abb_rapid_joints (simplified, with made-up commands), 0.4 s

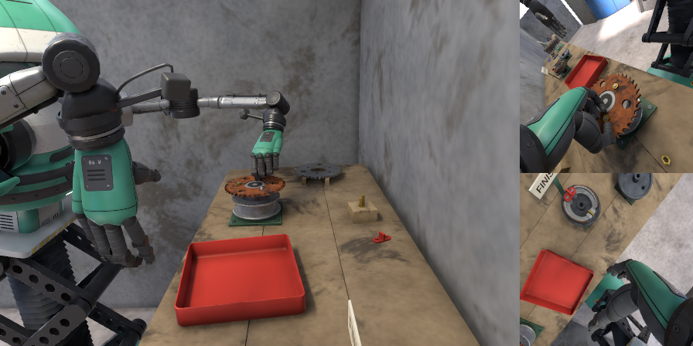R joints 90 77 -56 101 -77 110 -62, 451 -336 1046, 1 74 -67, -1 -67 -74, 96, tips 15 -12 123, 21 106 124, 4 106 125, -13 107 122, -28 104 102. L joints 99 39 -90 65 126 -85 -85, 567 168 910, 1 -1 -100, 33 95 -1, 9, tips 17 -30 106, 18 -65 108, 6 -43 74, -10 -40 66, -22 -39 60. Torso joints 200. Base. Camera 654 -775 1249, -10 94 -32, 99 8 -7
T_ROB_R: MoveAbsJ [90.4,77.3,-55.6,100.6,-76.7,110.0,-62.1], v10, fine, tool0;
T_ROB_R: g_MoveTo 96.0;
T_ROB_R: Set_thumb [15.0,-12.1,123.0];
T_ROB_R: Set_index [21.1,105.7,124.2];
T_ROB_R: Set_middle [4.0,106.4,125.3];
T_ROB_R: Set_ring [-12.5,106.7,121.6];
T_ROB_R: Set_little [-28.2,104.4,102.2];
T_ROB_L: MoveAbsJ [99.0,38.9,-89.5,65.2,126.3,-84.7,-84.9], v10, fine, tool0;
T_ROB_L: g_MoveTo 9.4;
T_ROB_L: Set_thumb [17.3,-29.6,106.2];
T_ROB_L: Set_index [18.1,-64.9,108.2];
T_ROB_L: Set_middle [6.5,-43.2,73.9];
T_ROB_L: Set_ring [-9.7,-40.3,66.0];
T_ROB_L: Set_little [-21.7,-39.4,59.6];
Set_torso [200.2];
Set_base [0.0,0.0,0.0];

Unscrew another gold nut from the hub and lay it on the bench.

T_ROB_R: MoveAbsJ [90.4,77.3,-55.5,100.7,-76.6,110.0,-62.0], v10, fine, tool0;
T_ROB_R: Set_thumb [14.9,-12.0,123.1];
T_ROB_R: Set_index [21.1,105.6,124.2];
T_ROB_R: Set_ring [-12.6,106.7,121.6];
T_ROB_R: Set_little [-28.2,104.3,102.2];
T_ROB_L: MoveAbsJ [101.1,24.9,-93.8,46.6,126.1,-104.3,-114.1], v200, fine, tool0;
T_ROB_L: g_MoveTo 9.5;
T_ROB_L: Set_thumb [17.2,-29.6,106.2];
T_ROB_L: Set_index [18.5,-64.6,108.3];
T_ROB_L: Set_middle [6.5,-43.2,74.0];
T_ROB_L: Set_little [-21.3,-39.4,59.0];
Set_base [-0.1,-0.1,0.0];
